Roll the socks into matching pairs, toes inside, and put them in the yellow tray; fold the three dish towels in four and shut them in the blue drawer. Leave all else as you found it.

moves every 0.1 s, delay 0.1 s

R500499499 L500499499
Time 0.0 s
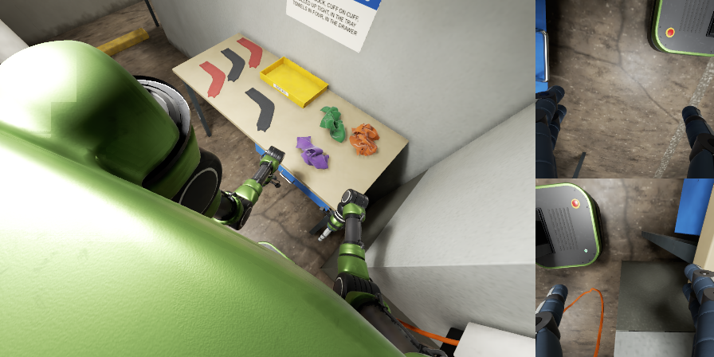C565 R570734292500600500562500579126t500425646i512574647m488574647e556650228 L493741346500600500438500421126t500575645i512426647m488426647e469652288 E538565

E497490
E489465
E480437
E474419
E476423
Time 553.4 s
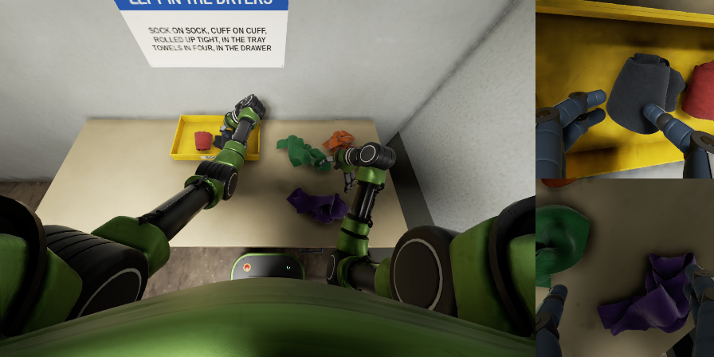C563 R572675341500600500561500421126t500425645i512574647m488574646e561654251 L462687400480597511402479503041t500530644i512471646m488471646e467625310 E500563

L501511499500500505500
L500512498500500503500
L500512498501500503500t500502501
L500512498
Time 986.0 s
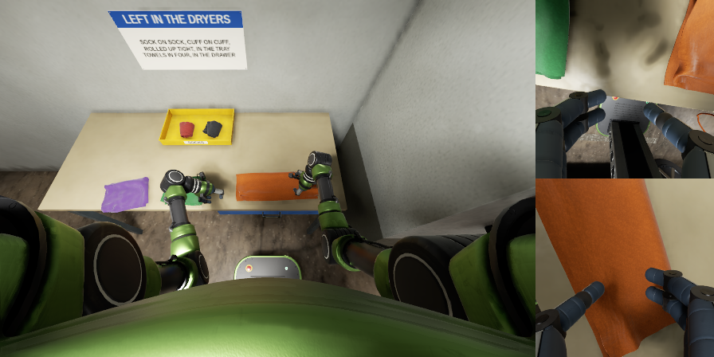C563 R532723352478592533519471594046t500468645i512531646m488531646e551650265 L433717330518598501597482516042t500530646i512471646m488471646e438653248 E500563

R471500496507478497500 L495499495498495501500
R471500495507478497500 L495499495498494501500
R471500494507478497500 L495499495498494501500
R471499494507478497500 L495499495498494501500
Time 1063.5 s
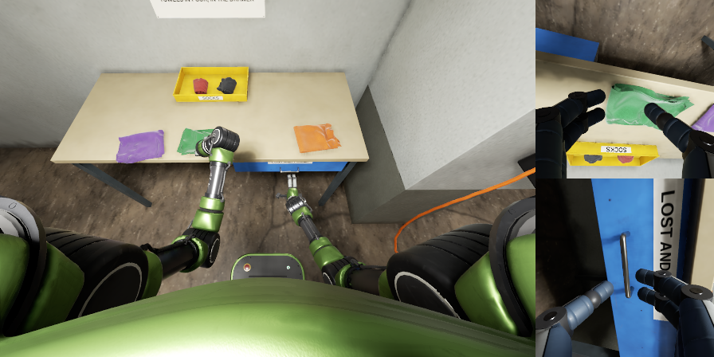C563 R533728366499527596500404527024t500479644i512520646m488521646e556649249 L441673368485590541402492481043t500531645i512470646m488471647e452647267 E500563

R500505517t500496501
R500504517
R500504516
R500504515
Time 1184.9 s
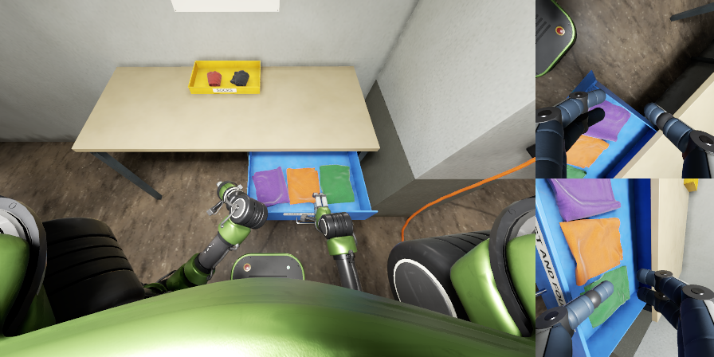C563 R557689319499556583500417556027t500478645i512522646m488522646e569639197 L471664314478594526439466571043t500531645i512471647m488470647e437652232 E500563

R499519459504499500500
R499525461
R499531464503500500500
R499535467503500500500
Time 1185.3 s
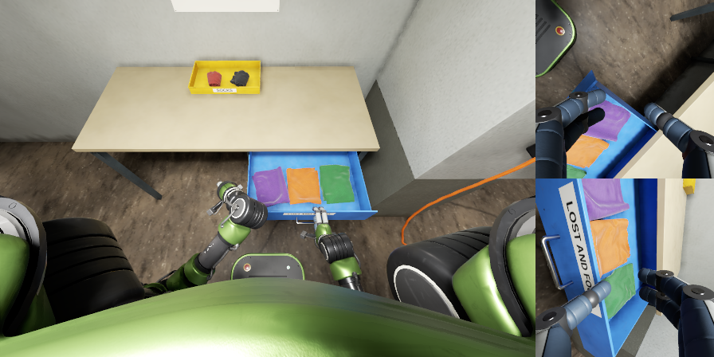C563 R556694306499553585499415553030t500476645i512523647m488523647e577630186 L471664314478594526439466571043t500531645i512471647m488470647e437652232 E500563

R499537475503500500500
R499537483503500500500
R499536491
R499535496502500500500
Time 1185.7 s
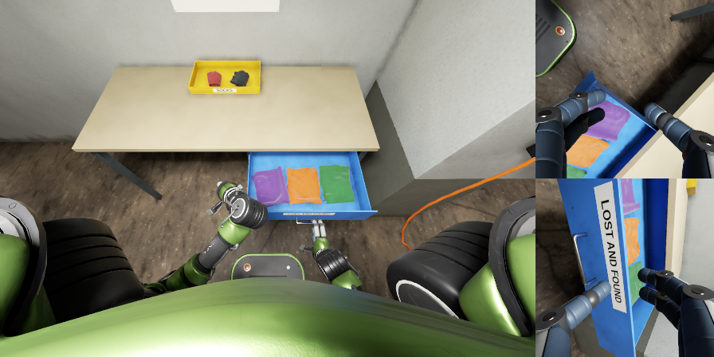C563 R556706297499550587499413550030t500476645i512523647m488523647e595627190 L471664314478594526439466571043t500531645i512471647m488470647e437652232 E500563

R499533499502500500500
R499532500
R499532501502500500500
R500532502502500500500
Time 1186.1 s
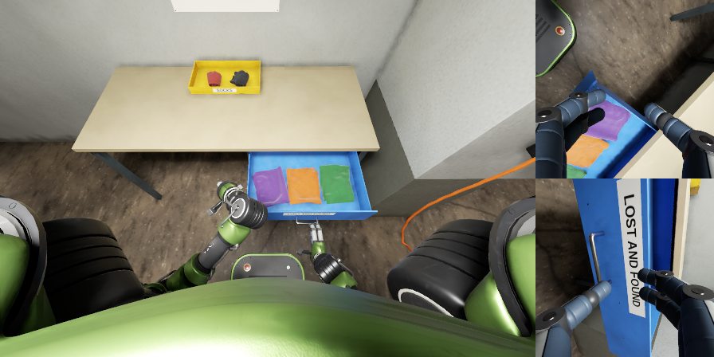C563 R556715296499548588499412548030t500476645i512523647m488523647e597629194 L471664314478594526439466571043t500531645i512471647m488470647e437652232 E500563

R499531503
R500529504502500500500
R499524504
R500519503
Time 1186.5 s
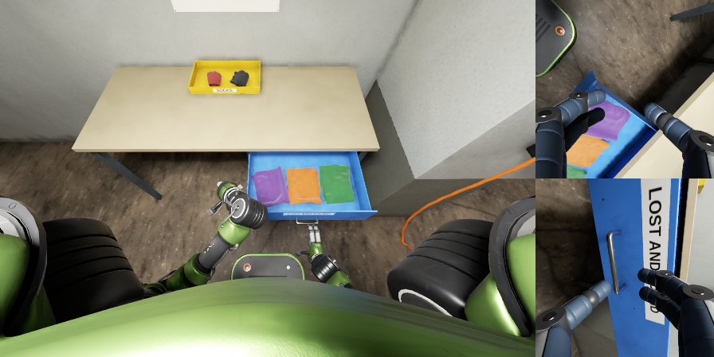C563 R556725297499546589500411546030t500476645i512523647m488523647e594633198 L471664314478594526439466571043t500531645i512471647m488470647e437652232 E500563

R499511502
R500506501
hold
hold
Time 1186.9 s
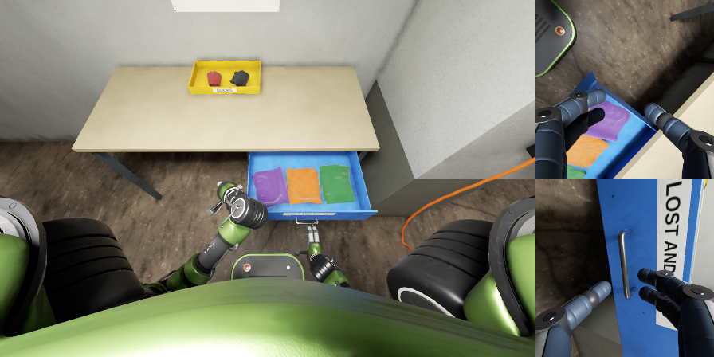C563 R556729298499545589500411545030t500476645i512523647m488523647e592635199 L471664314478594526439466571043t500531645i512471647m488470647e437652232 E500563

hold
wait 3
R499500501
hold
hold
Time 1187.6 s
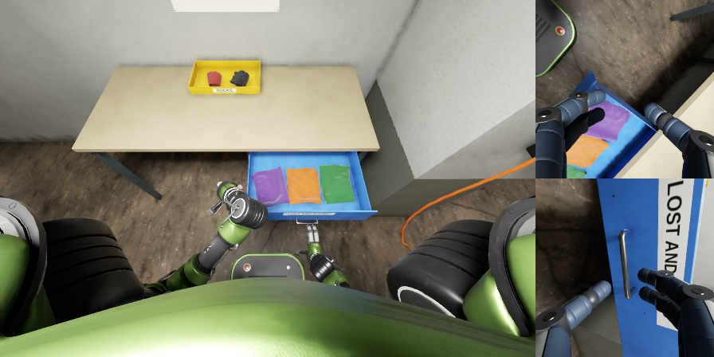C563 R556730298499545589500411545030t500476645i512523647m488523647e591635199 L471664314478594526439466571043t500531645i512471647m488470647e437652232 E500563

hold
R500501502
R500503505
R500505509
R499506512
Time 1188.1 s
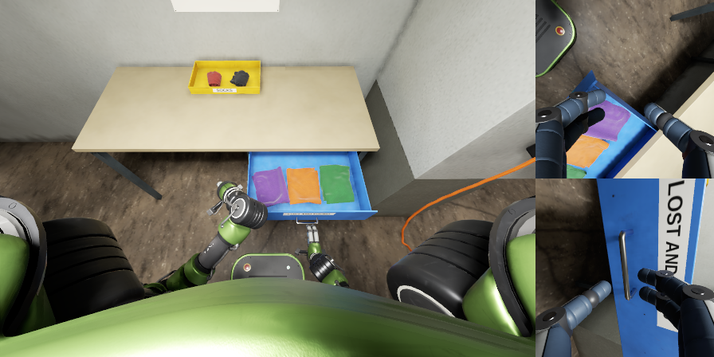C563 R556730299499545589500411545030t500476645i512523647m488523647e589636199 L471664314478594526439466571043t500531645i512471647m488470647e437652232 E500563

R499507514
R499508516
R500508516
R500508516
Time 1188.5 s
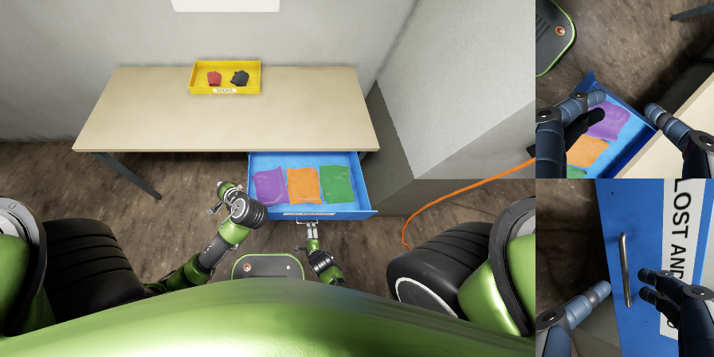C563 R556732303499545589500411545030t500476645i512523647m488523647e582638199 L471664314478594526439466571043t500531645i512471647m488470647e437652232 E500563

R500506513
R500505510
R500503507
hold
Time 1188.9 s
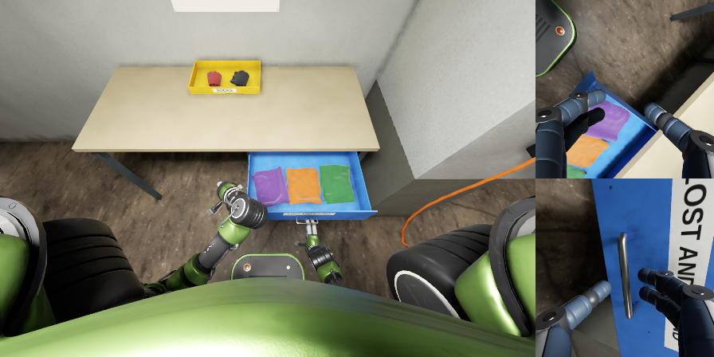C563 R556734307499545589500411545030t500476645i512523647m488523647e577640201 L471664314478594526439466571043t500531645i512471647m488470647e437652232 E500563

hold
hold
hold
Rt500505500i500494500m500495500
hold
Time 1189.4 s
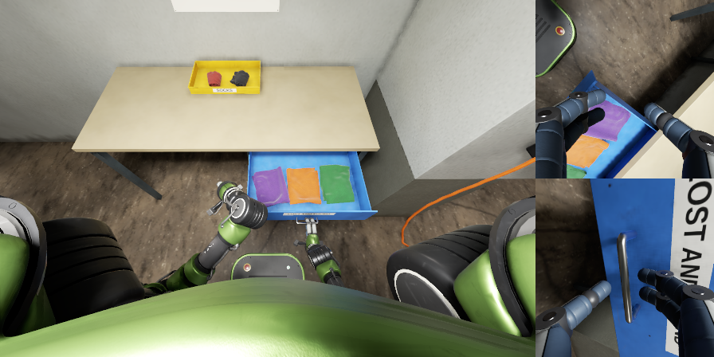C563 R556735308499545589500411545030t500476645i512523647m488523647e576641202 L471664314478594526439466571043t500531645i512471647m488470647e437652232 E500563

Rt500505500i500494500m500495500
Rt500505500i500494500m500495500
Rt500505500i500494500m500495500
Rt500505500i500494500m500495500
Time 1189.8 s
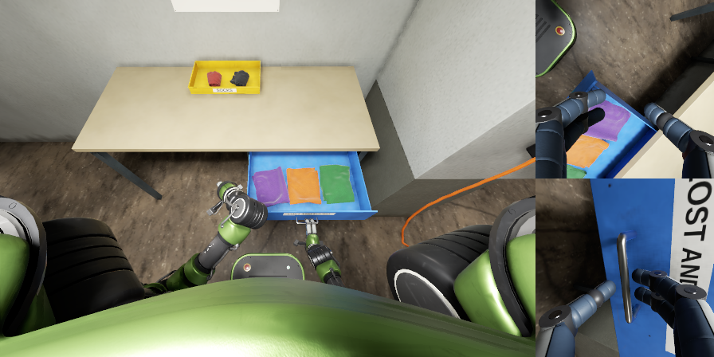C563 R556735308499545589500411545017t500482646i512516647m488517647e576641202 L471664314478594526439466571043t500531645i512471647m488470647e437652232 E500563

Rt500505500i500494500m500494500
Rt500505500i500494500m500494500
Rt500505500i500494500m500494500
Rt500505500i500499499m500494500
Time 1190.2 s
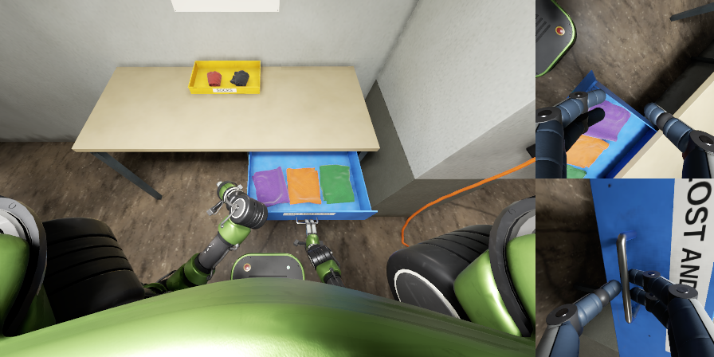C563 R556735309499545589500411545006t500488646i512510648m488511647e576641202 L471664314478594526439466571043t500531645i512471647m488470647e437652232 E500563

Rt500505500m500499499
Rt500508496i500491496m500493496
Rt500515491i500483493m500486493
Rt500521487i500478490m500480490
Rt500520488m500482491
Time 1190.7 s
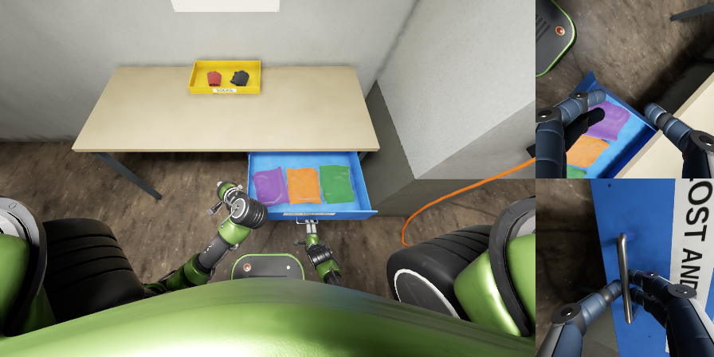C563 R556735309499545589500411545000t500492645i512508647m488509646e576641202 L471664314478594526439466571043t500531645i512471647m488470647e437652232 E500563

Ri500483491m500484492
Ri500484492
Rt500518490m500486493
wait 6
R500498496
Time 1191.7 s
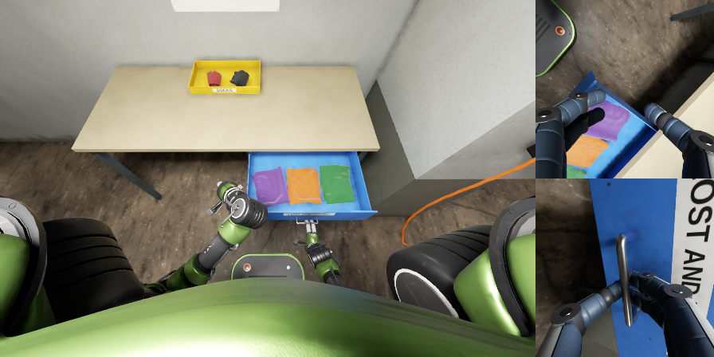C563 R555735309499545589500411545000t500494643i512505646m488506645e575641202 L471664313478594526439466571043t500531645i512471647m488470647e437652232 E500563

R500498498
R500498501
R500498504
R500497507
R500497510
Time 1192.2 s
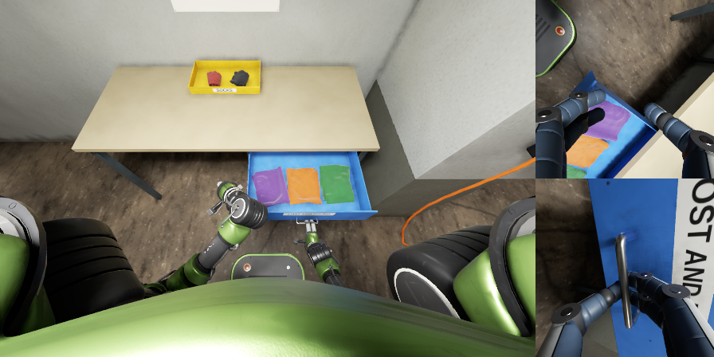C563 R555736310499545589500411545000t500495643i512502645m488503644e574642202 L471664313478594526439466571043t500531645i512471647m488470647e437652232 E500563

R500497513m500489494
R500497516m500490495
R499498518
R499498521
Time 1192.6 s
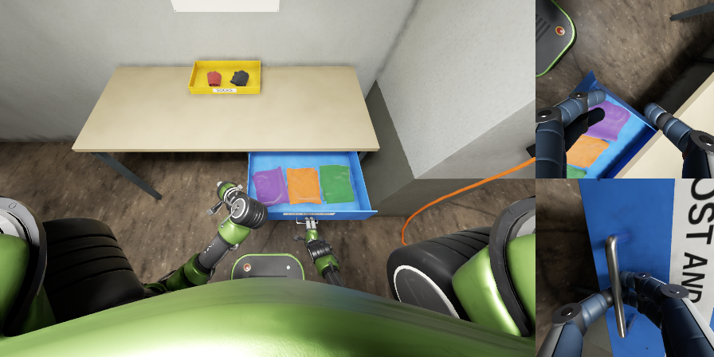C563 R556735314499545589500411545000t500496642i512499643m488500643e572643204 L471664314478594526439466571043t500531645i512471647m488470647e437652232 E500563

R499498527
R499498534
R499498538
R499498540
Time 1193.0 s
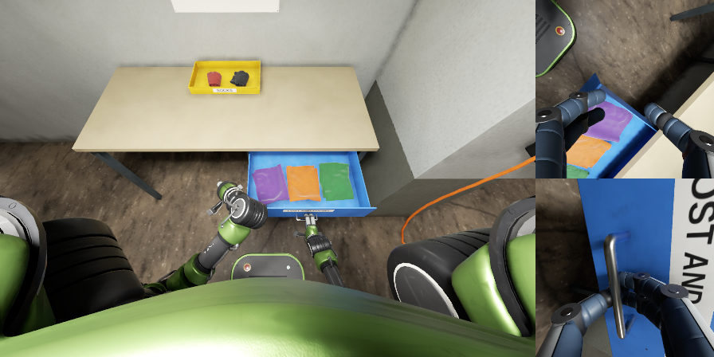C562 R549735320500546589500411546000t500496642i512499643m488500642e562645208 L465664315478594526440466572043t500531645i512471647m488470647e429652234 E500563

R499498542
R499498544
R499498545
R499498547
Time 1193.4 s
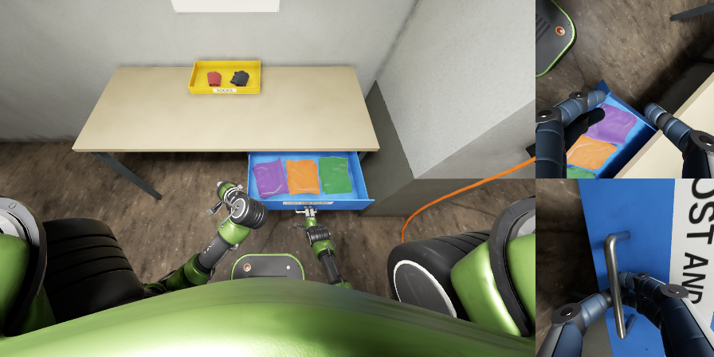C562 R549735329500546589500411546000t500496642i512499643m488500642e560648215 L465664315478594526440466572043t500531645i512471647m488470647e429652234 E500563

R499498548
R499498550
R498498550
R498497550
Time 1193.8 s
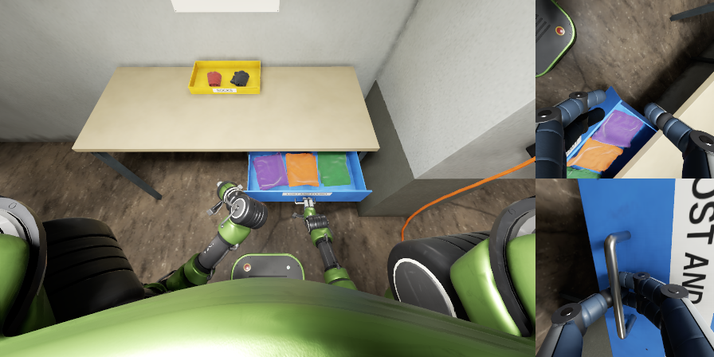C562 R549735341500546589500411546000t500496642i512499643m488499642e557651224 L465664315478594526440466572043t500531645i512471647m488470647e429652234 E500563

R499497550
R499497550
R499497550
R498497550
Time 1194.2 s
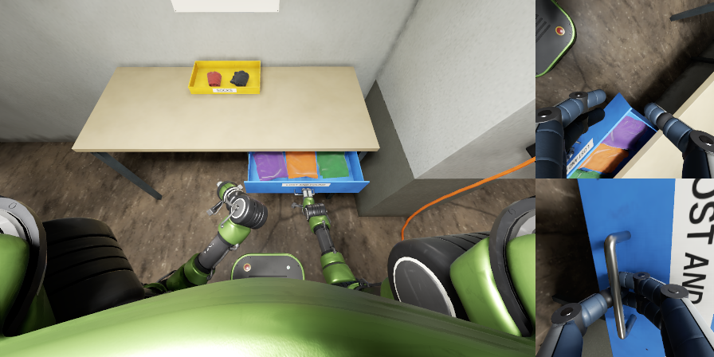C562 R549735354500546589500411546000t500496642i512499643m488499642e556653235 L464664315478594526440466572043t500531645i512471647m488470647e429652234 E500563

R498497549
R498497547
R499497546
R499497544
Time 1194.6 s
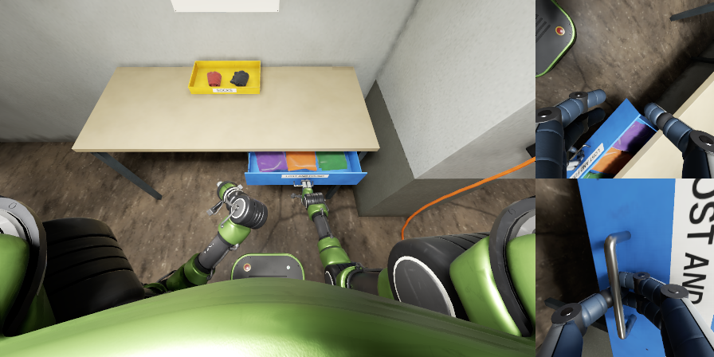C562 R549735366500546589500411546000t500496642i512499643m488499642e555654247 L464664315478594526440466572043t500531645i512471647m488470647e429652234 E500563

R499497542
R498497540
R498497537
R498497535
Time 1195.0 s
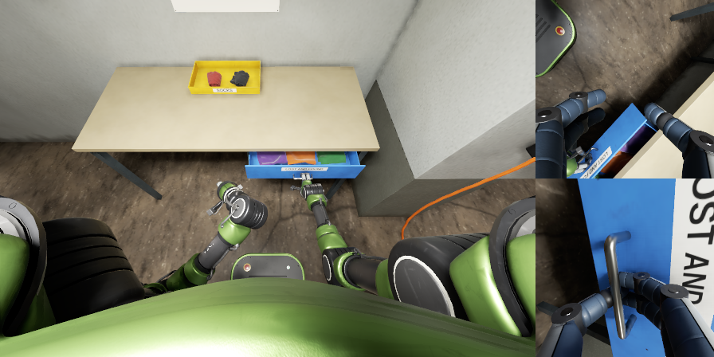C563 R555735376499546589500411546000t500496642i512499643m488499642e561653258 L471664314478594526439466571043t500531645i512471647m488470647e437652233 E500563

R498497533
R498497531
R498497530
R499497529
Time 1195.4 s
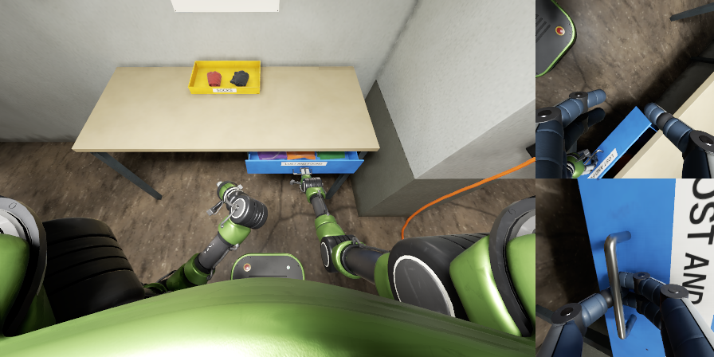C563 R555735383499546589500411546000t500496642i512499643m488499642e560652266 L471664314478594526439466571043t500531645i512471647m488470647e437652233 E500563

R499497527
R498497525
R498497522
R498497519
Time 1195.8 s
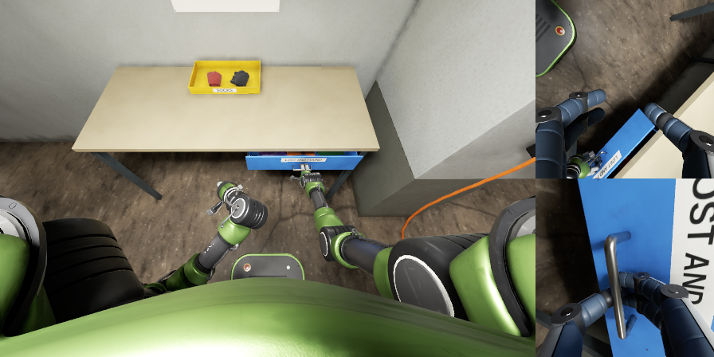C563 R555735389499546589500411546000t500496642i512499643m488499642e560650273 L471664314478594526439466571043t500531645i512471647m488470647e437652232 E500563

hold
hold
hold
hold
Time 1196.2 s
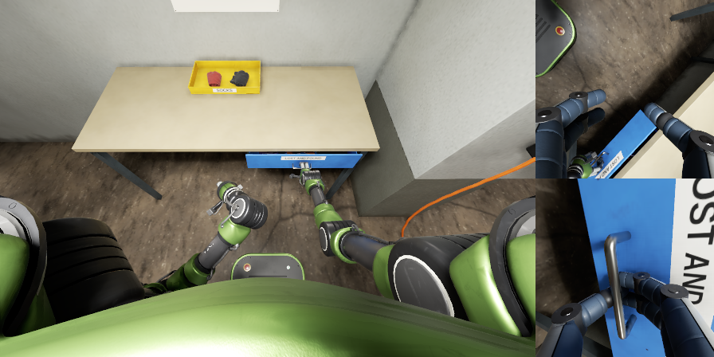C563 R555735391499546589500411546000t500496642i512499643m488499642e560649277 L471664314478594526439466571043t500531645i512471647m488470647e437652232 E500563

R498497510
R498497512
R498497516
R498497518
R498497520
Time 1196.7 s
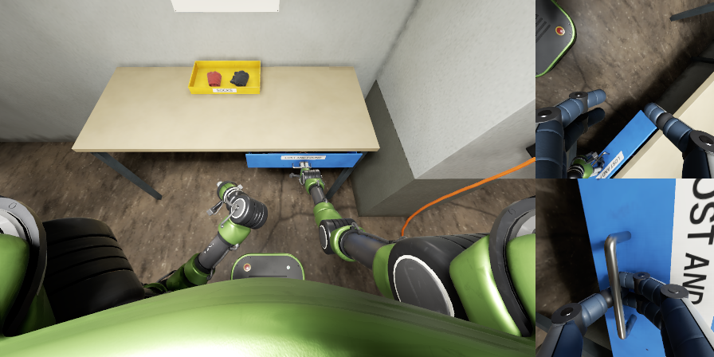C563 R555736393499546589500411546000t500496642i512499643m488499642e560648278 L471664314478594526439466571043t500531645i512471647m488470647e437652233 E500563

R498496521
R498496520
R498496520
R498497519
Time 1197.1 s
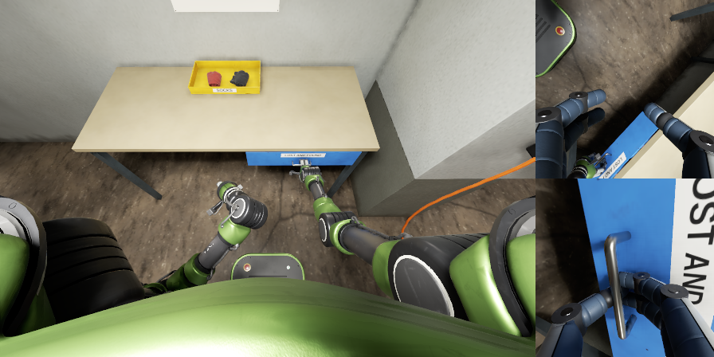C563 R555735397499546589500411546000t500496642i512499643m488499642e560647283 L471664314478594526439466571043t500531645i512471647m488470647e437652232 E500563

R498497518
R498497517
R498497515
R498497515
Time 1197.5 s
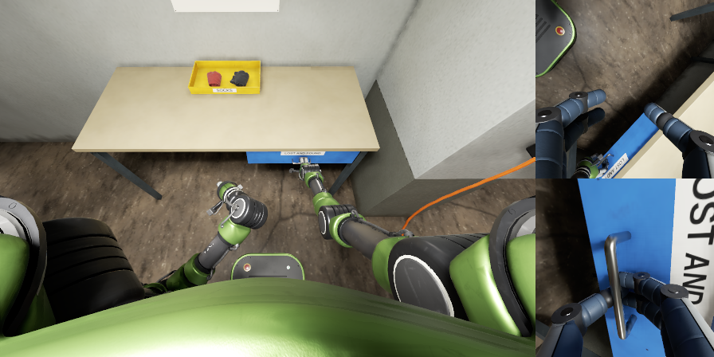C563 R555736400499546589500411546000t500496642i512499643m488499642e559644288 L471664314478594526439466571043t500531645i512471647m488470647e437652232 E500563

R499496514
R499496514
R499496512
R498496511
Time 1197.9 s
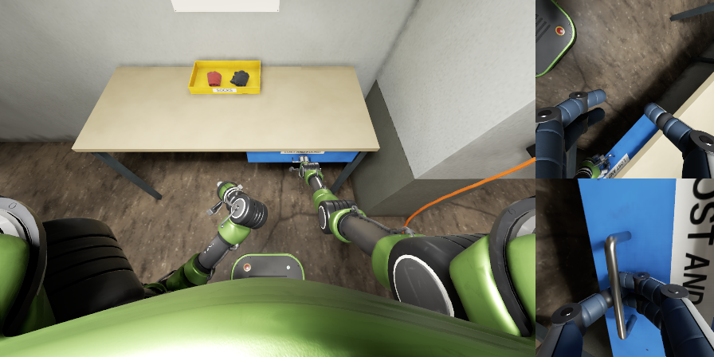C563 R555736402499546589500411546000t500496642i512499643m488499642e559643291 L471664314478594526439466571043t500531645i512471647m488470647e437652232 E500563

R498496511
hold
hold
hold
hold
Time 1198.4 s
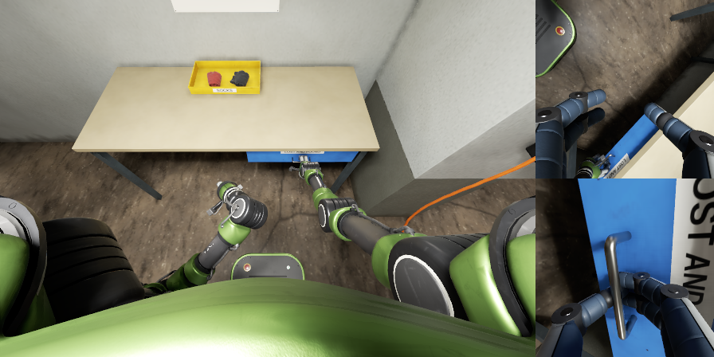C562 R549736402500546589500411546000t500496642i512499643m488499642e552642293 L464664315478594526440466572043t500531645i512471647m488470647e429652234 E500563

hold
R499496512
hold
R499496513
hold
R499496514
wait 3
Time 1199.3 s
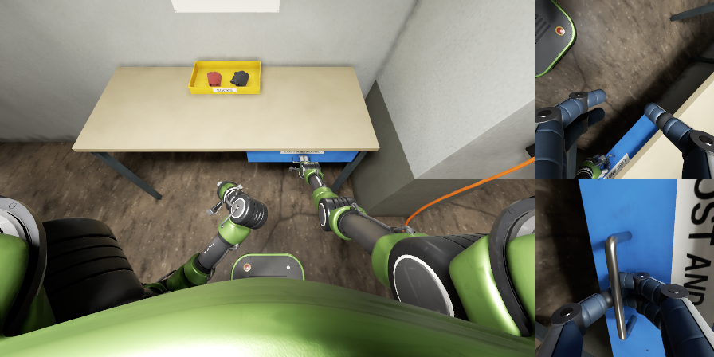C562 R549736403500546589500411546000t500496641i512498643m488499642e552642294 L465664315478594526440466572043t500531645i512471647m488470647e429652234 E500563

hold
R499496512
R499496510
R499496507
R499496503
R498496500
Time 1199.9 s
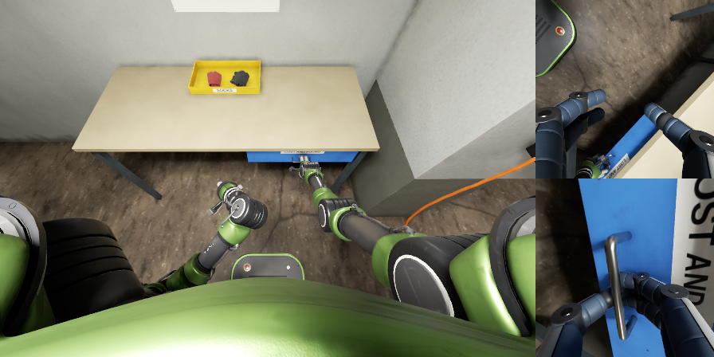C562 R549736402500546589500411546000t500496641i512498643m488499642e552642293 L465664315478594526440466572043t500531645i512471647m488470647e429652234 E500563

R498496496
R498496493
R499497490
R499498489
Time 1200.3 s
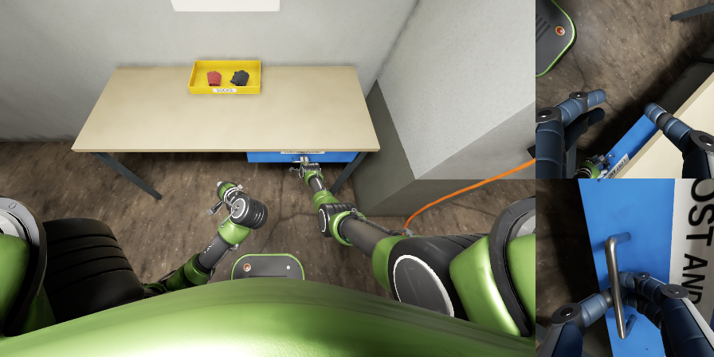C563 R555735400499545589500411545000t500496642i512499644m488500643e559644288 L471664313478594526439466571043t500531645i512471647m488470647e437651231 E500563

R499498490
hold
hold
hold
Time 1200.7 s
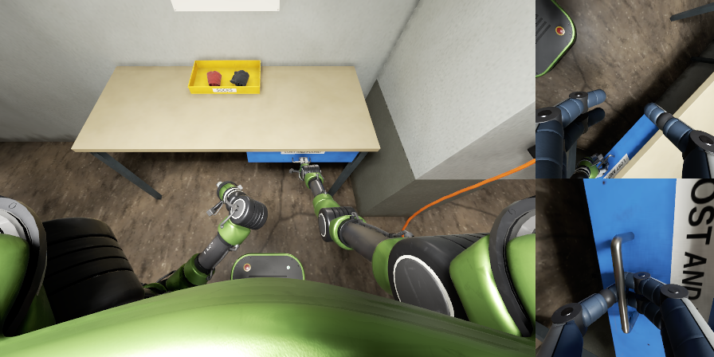C563 R555735398499545589500411545000t500495643i512499644m488500643e559645285 L471664313478594526439466571043t500531645i512471647m488470647e436651231 E500563

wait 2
R500497495t500513493i500493496m500494497
R500497494t500500498i500506500m500507501
Rt500484502i500519503m500516503
R500497493t500480502i500525503m500522503
